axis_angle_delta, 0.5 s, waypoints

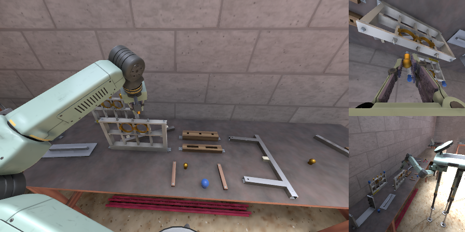R 690 206 287, 48 20 -85, -41 91 -1, 20. Base. Head 4 35. Camera 244 6 558, 82 6 -57, 7 -100 0

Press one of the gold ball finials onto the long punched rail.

position: 0.0 4.0 -2.0; rotation: 0.02 -0.07 1.00 4.9; gripper: 0.0
base: 0.0 0.0 0.0
